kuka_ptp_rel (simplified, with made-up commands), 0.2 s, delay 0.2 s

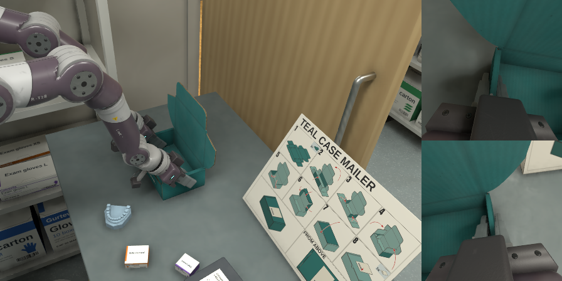R joints -12 55 29 80 21 -25 -12, 594 -106 43, 65 -1 -76, 3 -100 4, 16. L joints -13 46 54 57 36 -16 -25, 588 103 24, 61 3 -79, 2 -100 -2, 13. Torso joints 824. Base. Camera 266 -808 846, 38 67 -64, 89 -46 4

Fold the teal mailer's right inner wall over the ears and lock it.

R: PTP_REL {A1 0.19, A2 0.17, A3 0.19, A4 -0.19, A5 -0.89, A6 -0.13, A7 0.47}
R: GRIP(30.8)
L: PTP_REL {A1 -0.07, A2 -0.12, A3 0.10, A4 0.08, A5 0.02, A6 -0.10, A7 0.03}
L: GRIP(4.5)
